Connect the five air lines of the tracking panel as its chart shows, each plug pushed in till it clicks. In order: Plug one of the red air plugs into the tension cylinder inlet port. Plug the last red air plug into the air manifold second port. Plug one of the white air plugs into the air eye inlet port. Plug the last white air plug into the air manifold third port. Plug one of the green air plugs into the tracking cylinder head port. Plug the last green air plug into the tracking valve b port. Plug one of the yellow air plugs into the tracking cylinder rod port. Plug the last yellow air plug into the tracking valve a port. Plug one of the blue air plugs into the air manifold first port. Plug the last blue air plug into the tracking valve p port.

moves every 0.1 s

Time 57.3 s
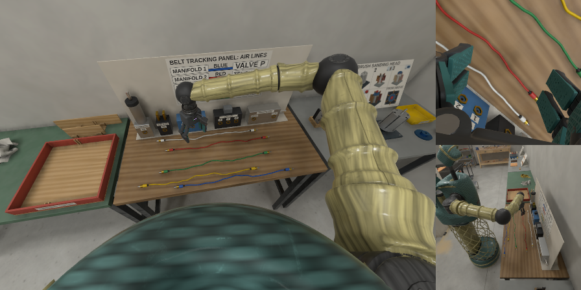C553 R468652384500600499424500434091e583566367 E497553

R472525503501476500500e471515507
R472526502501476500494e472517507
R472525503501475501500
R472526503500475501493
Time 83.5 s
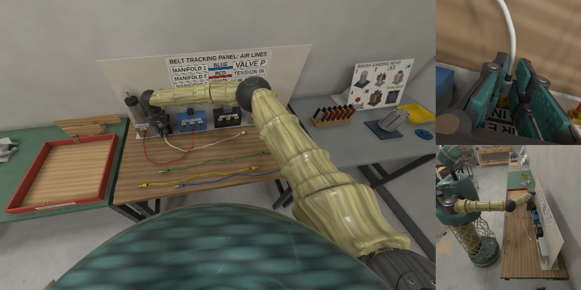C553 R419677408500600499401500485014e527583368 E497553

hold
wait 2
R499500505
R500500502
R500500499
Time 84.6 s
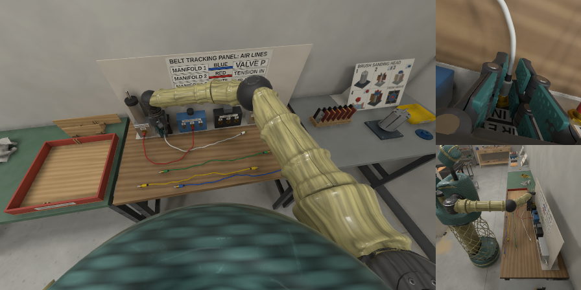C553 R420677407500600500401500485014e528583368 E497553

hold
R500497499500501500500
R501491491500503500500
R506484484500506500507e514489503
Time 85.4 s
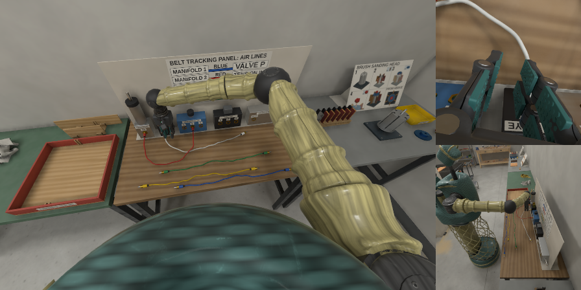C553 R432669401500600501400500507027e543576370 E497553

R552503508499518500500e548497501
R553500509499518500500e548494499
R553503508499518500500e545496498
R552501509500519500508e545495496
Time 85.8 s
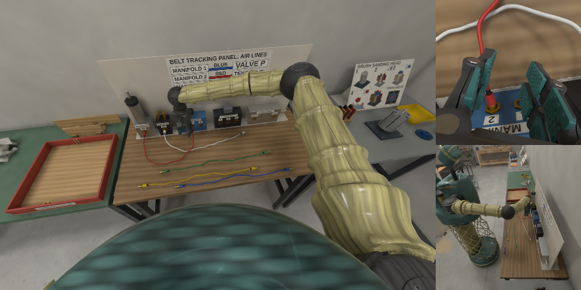C553 R455669404499600501406499534042e564573370 E497553

R552502508499518500500e545498494
R552501509499518500500e543497493
R552502509500518499500e541496491
R552501508500518499507e540497490
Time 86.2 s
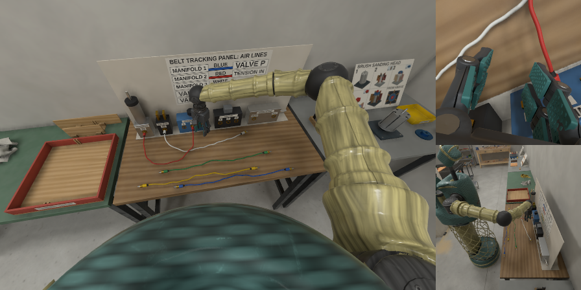C553 R475670407499600500417499555050e583571367 E497553

R552501508500518500500e541497488
R551501508500518500500e539496487
R551502508499518500500e538500486
R551501509499517500505
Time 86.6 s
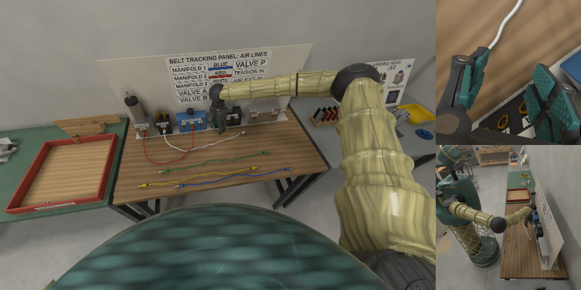C553 R500671411500600500438499578057e601571361 E497553

R551504509500517500500e535498484
R550506508500517500500e533503484
R548509508500516499500e529505485
R544512508500514499500e525505486
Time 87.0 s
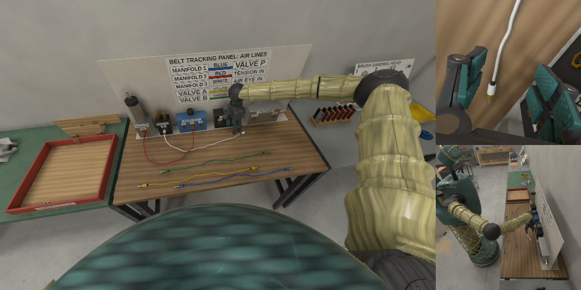C553 R519673414499600500457500590062e615571354 E497553

R533516505500510500500
R523512504500506500500
R512506502500503499500
hold
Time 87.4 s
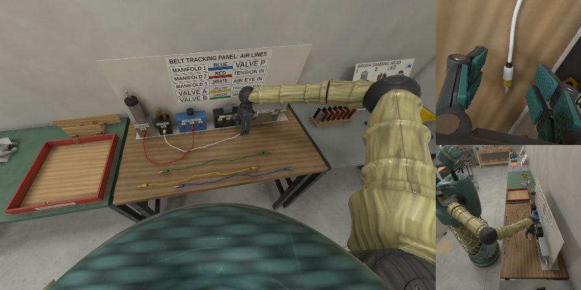C553 R533678417500600500469500595062e621573350 E497553

hold
R499500500500500500500
R500501500500499500486
R499504500500496500500
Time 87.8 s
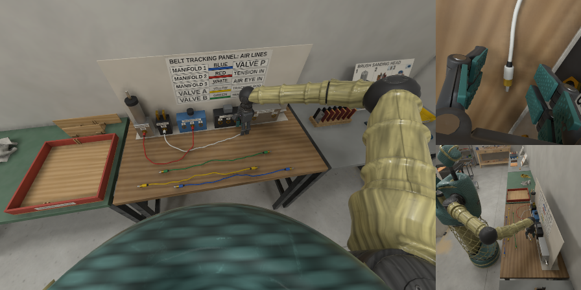C553 R533679417500600500469500595062e621573350 E497553

R498508500500492500463
R498513500500488500500
R499517500500487500500e498512501
R499518500500491500500
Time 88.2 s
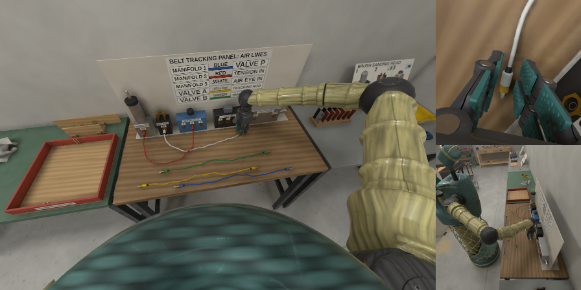C553 R533683417500600500457500590025e620576351 E497553

R499517499
R499510500
hold
R500501500500500500490
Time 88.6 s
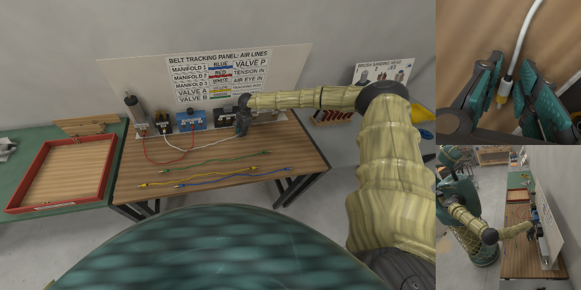C553 R532688417500600500452500588025e619577352 E497553

R500501500500500500475
hold
hold
hold
hold
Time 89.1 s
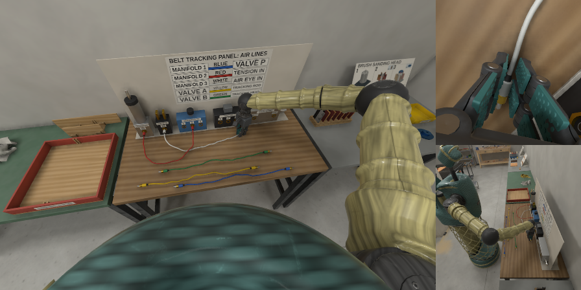C553 R532688417500600500452500588014e618577352 E497553

R494490496501496500500
R488479492501491500500
R480468488500486500500e498484502
R472465485499482500500e495485503
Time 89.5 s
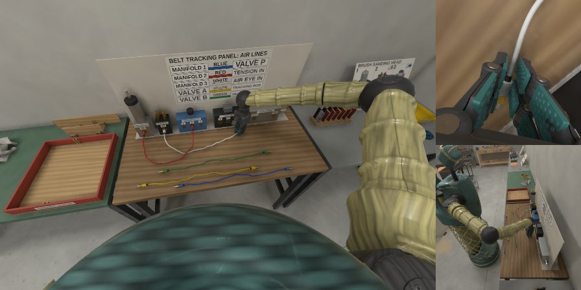C553 R528680414500600501441499581013e618573352 E497553

R465471486499478499500e486488508
R460481488500476499500e478491512
R457491489500475500500e473495514
R456496490500475500500e472500514
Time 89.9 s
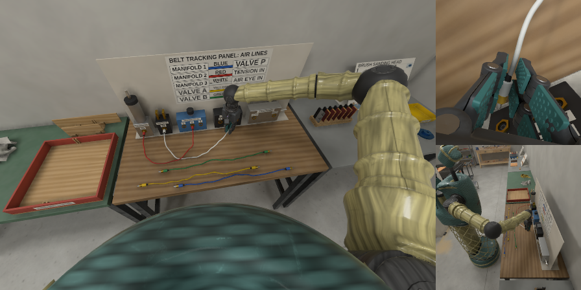C553 R514671409500600501420500560013e610568356 E497553

R456498491499475500500e468502515
R456499491500475500500e468501514
R456499491500475500500e467503513
R456499491500475501500e467504512
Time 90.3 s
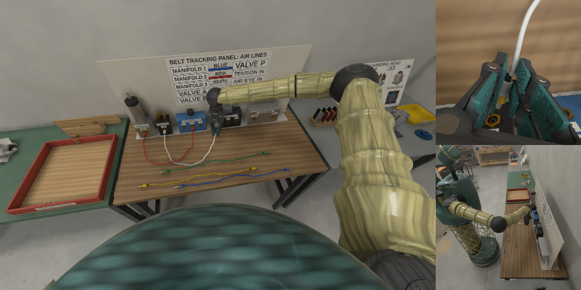C553 R493672405500600500402500521013e596570363 E497553

R458504496500476501500e466505511
R462508503501478500500e465507511
R471513509500484500500
R482513512500490500500
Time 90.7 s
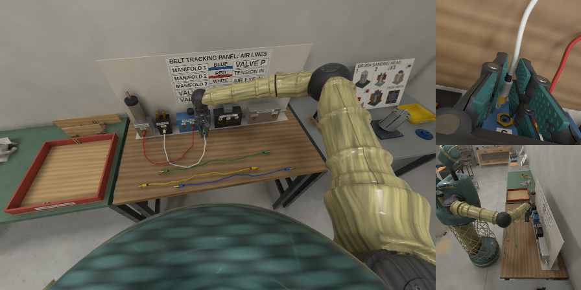C553 R478673405500600500400500491013e582573367 E497553

R493509508501495501500
R499503503
hold
hold
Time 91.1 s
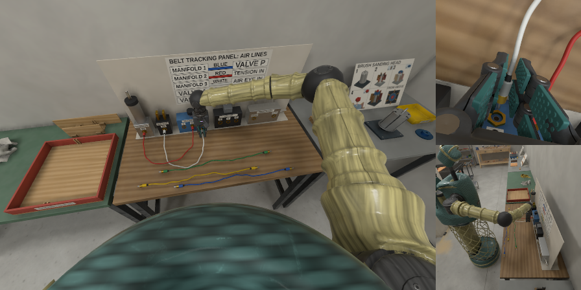C553 R474677408499600500401499485013e579574368 E497553

hold
R499499502
R499499504
R498499505
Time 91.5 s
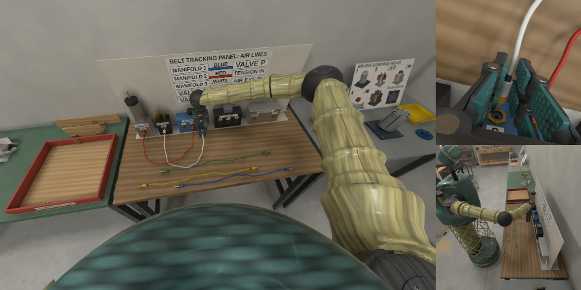C553 R474677409499600500401499485013e579574368 E497553

R498500505e496503501
R498500505500500499500e495503501
R498500505e495502501
R498499506e496503501
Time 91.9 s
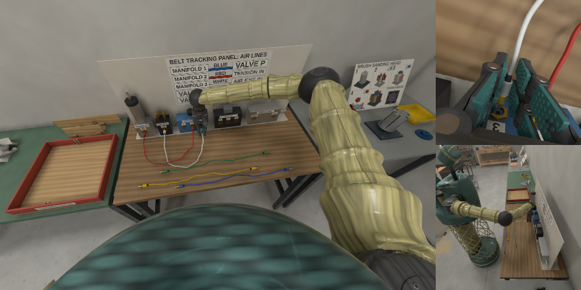C553 R474677411500600500401500485013e577576368 E497553

R498499505e499502500
R499499505
R499499506
R499500506
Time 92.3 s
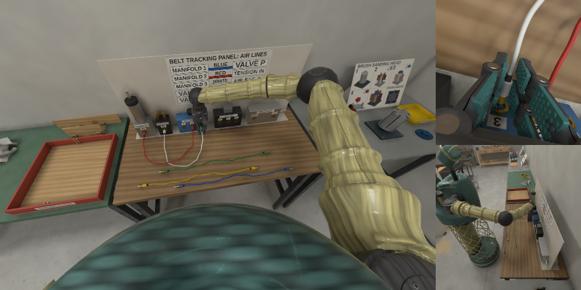C553 R473677413500600500401500484013e576576368 E497553

R500500507
R500500507
R500500507
R500500508
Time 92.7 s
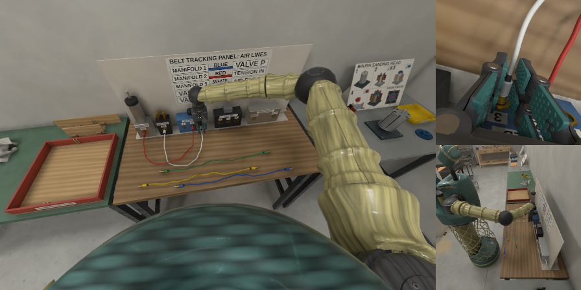C553 R473677415500600500401500484013e575576369 E497553

R499500510
R499500510
R500500507
hold
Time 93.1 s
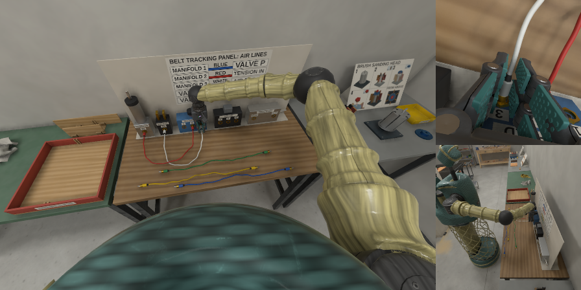C553 R472677417500600499401500484013e574576369 E497553

hold
R501500502
R501500499
R501500498
hold
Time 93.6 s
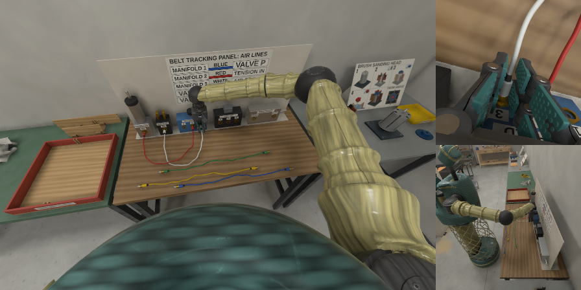C553 R473677416500600500401500484013e575576368 E497553

hold
R501499499500501500515
R501499500500501500513
hold
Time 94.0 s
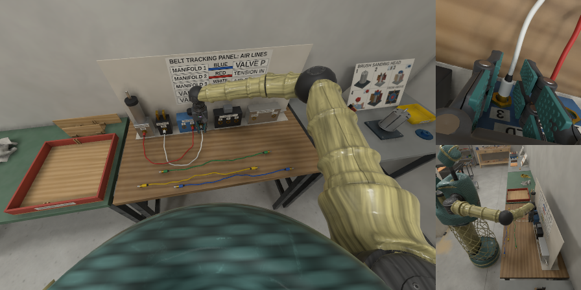C553 R473677416500600500401500485027e575575369 E497553

R500497498e501501500
R501491491500503500500e508497500
R505484483500506500505e513489499
R517481476500512500500e525485495
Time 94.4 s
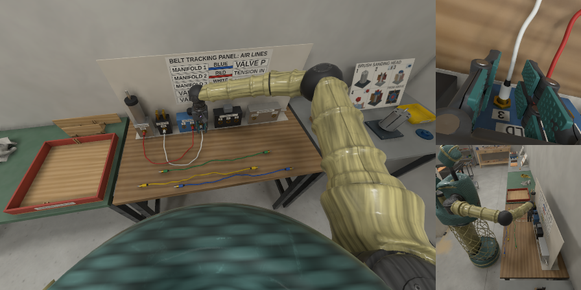C553 R474673412500600500401500489030e578573368 E497553

R529483474500518500508e536484491
R541491477499522500500e543490488
R548499481499524500506e547495485
R551502484499525500500e546494483
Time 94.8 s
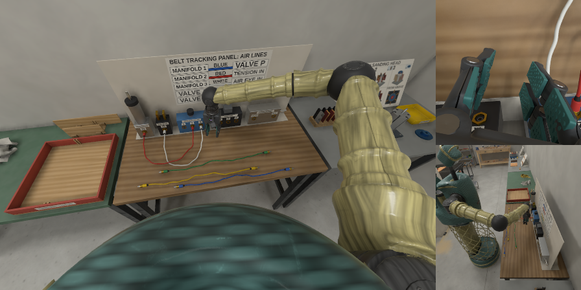C553 R490669402500600501402500520044e595569363 E497553

R551503484499524500507e546497481
R550502483499524500500e545497479
R550500484500525500507e545496477
R551503484499524500500e544499475
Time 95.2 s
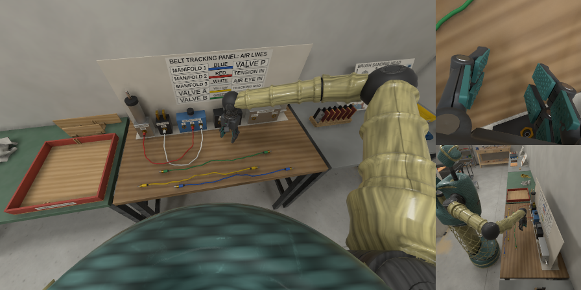C553 R515670394500600501419499558058e616568353 E497553

R550502485499524500506e543499473
R550503483499524499500e542501471
R550501484500524499509e541499469
R550503484500524500500e541501466
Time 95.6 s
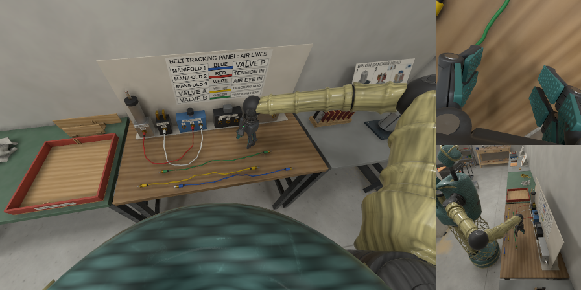C553 R534670388500600501441500581072e634567340 E497553

R549506484499523500500e538502466
R546510485499521500500e534505467
R542513487500518500500e528508470
R533515488500514499500
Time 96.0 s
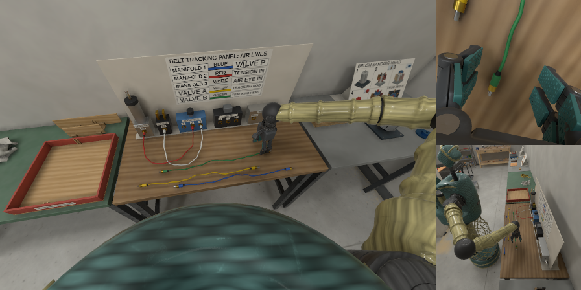C553 R556675381500600500472500596072e649569326 E497553

R523512492500509499500
R511507496499504500500
hold
hold
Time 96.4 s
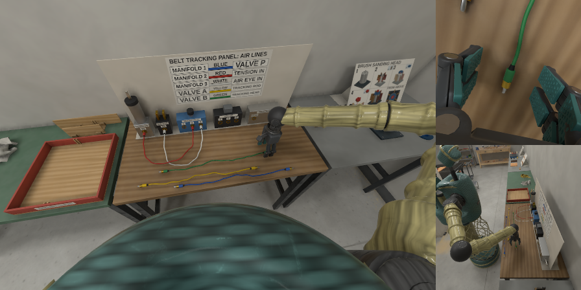C553 R560678379500600500478500598072e653570321 E497553

hold
hold
R500511503501501499460
R500521506501502499460
R500524505500502500460
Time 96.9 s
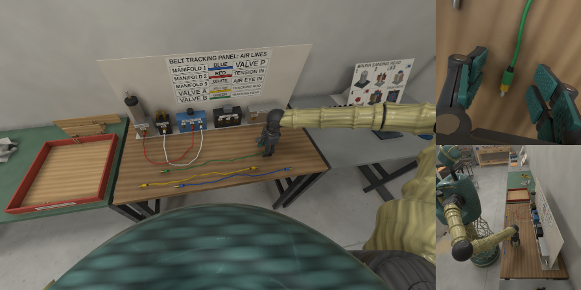C553 R560682381501600500479500598049e651572324 E497553

R500521502500501500476
R500513499e499510501
R499504499e501505499
hold
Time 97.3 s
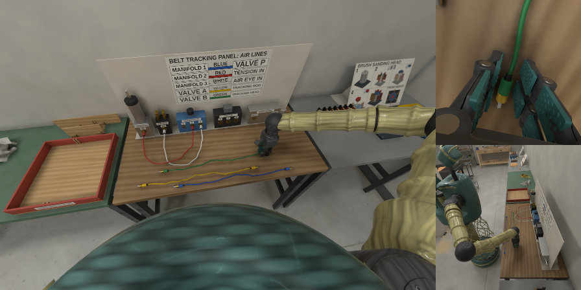C553 R561688381501600500480500598025e650574325 E497553

hold
hold
R499501500500500500475
hold
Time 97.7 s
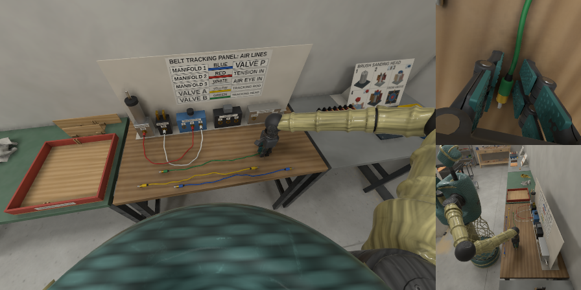C553 R560688381500600500480500598018e650575325 E497553

hold
hold
hold
hold
R499490506500494500500
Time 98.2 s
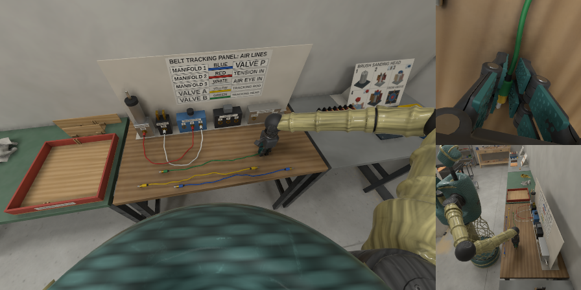C553 R560688381501600500479500598014e650575325 E497553

R498478513500488500500
R496470519500482500500e498488503
R495469521500478500500
R496475522500476500500
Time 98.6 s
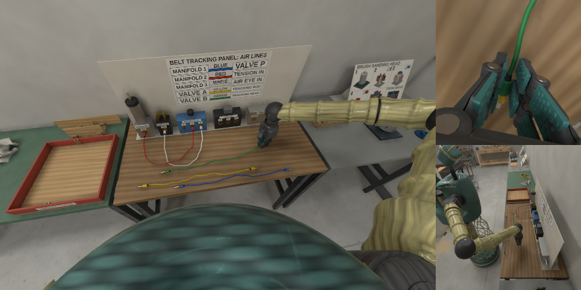C553 R559677390500600500452500588014e649571326 E497553

R497482522500475499500
R496488521500475499500e490495510
R496492520500475500500e491499509
R497495519500475500500e491499509
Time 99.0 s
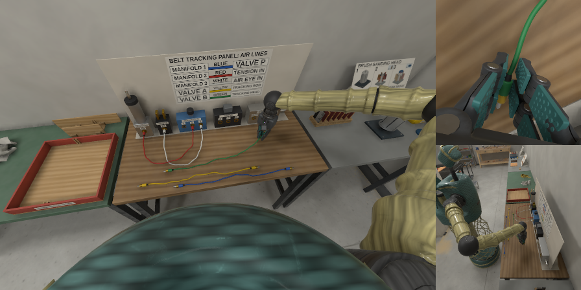C553 R558671398500600500426500567014e645566330 E497553

R496496520500475500500e489498511
R496499519500474499500e490499510
R497499519500474499500e491501509
R497500519500475500500
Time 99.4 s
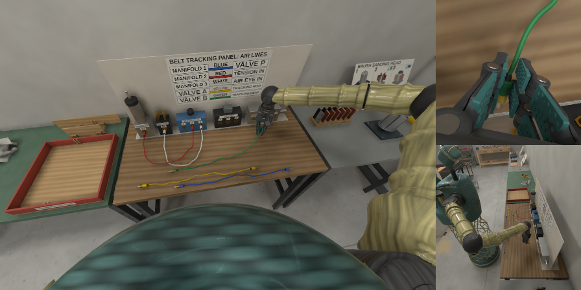C553 R557671406501600500406501534014e641567335 E497553

R498502520500475500500
R499505522501475500500
R500508523501477500500e490507509
R503511521500481499500e490511509
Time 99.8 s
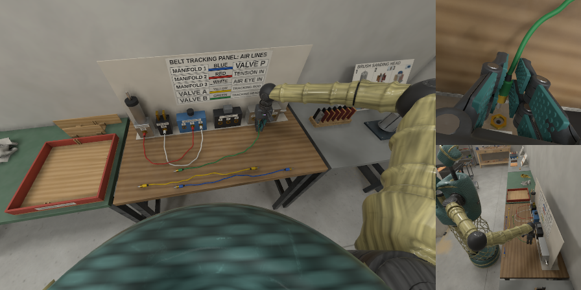C553 R557675417500600500400500494014e636569339 E497553

R504512517500486499500
R502508510501493500500
hold
hold
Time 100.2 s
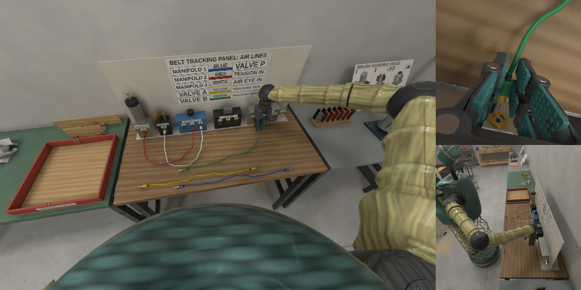C553 R557678421500600500401500485014e633572341 E497553

hold
hold
hold
hold
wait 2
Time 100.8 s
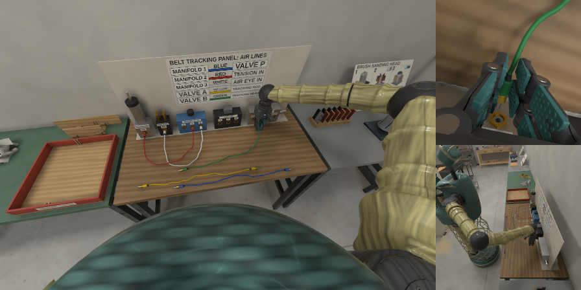C553 R557678421500600500401500485014e633572341 E497553

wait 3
R499499501
R498499503
R497499504
R496500505
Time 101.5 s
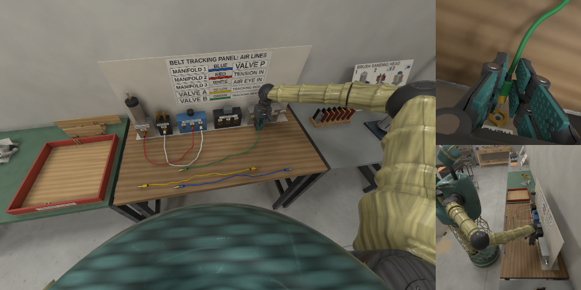C553 R557678422500600500401500485014e633572342 E497553

R496499505
R497499505
R497499504
R498500504
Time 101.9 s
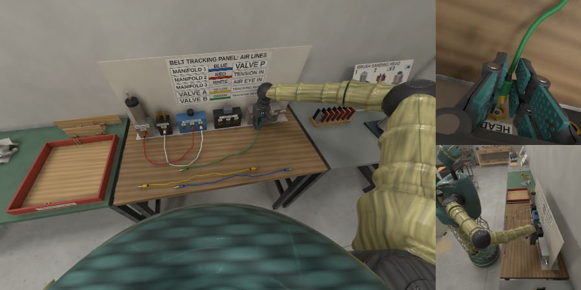C553 R556678424500600500401500485014e631572344 E497553

R498499505
R498499506
R498499506
R499500505
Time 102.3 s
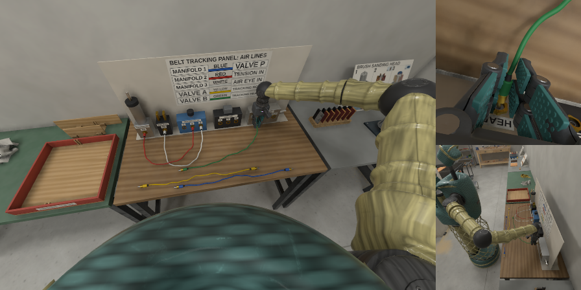C553 R555678426500600500401500485014e629572345 E497553

R499500505
R499499506
R499499507
R499499507e498503502
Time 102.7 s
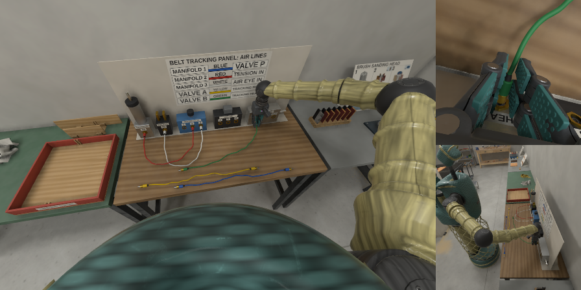C553 R555678429500600500401500485014e627572346 E497553

R499499507e497503502
R499499509e496501503
R498499510e496502502
Re498500502
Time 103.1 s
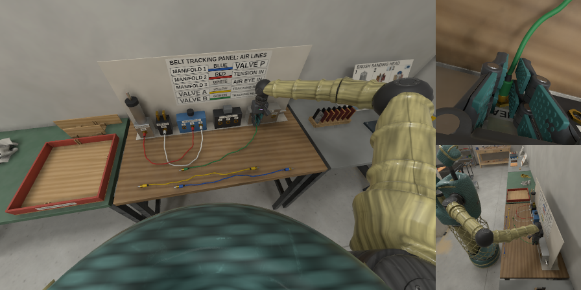C553 R555678430500600499401500485014e626573347 E497553

hold
R499499506
hold
R499499505
R500499501
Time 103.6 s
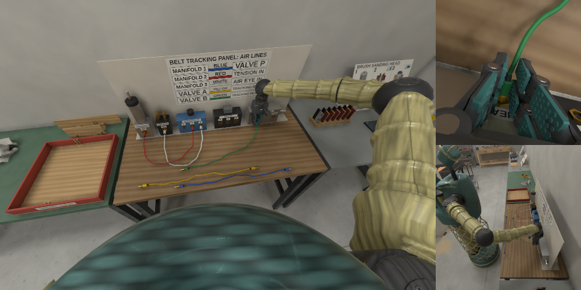C553 R555677430500600499401500485013e626572347 E497553

R500499498
R500499498501500500500
hold
hold
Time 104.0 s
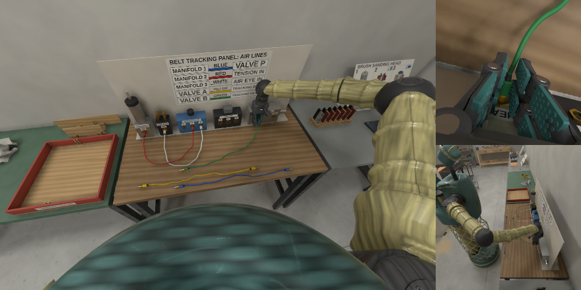C553 R555677430500600500401500485014e627572346 E497553

R500499499500500500517
hold
R500498499
R499496499
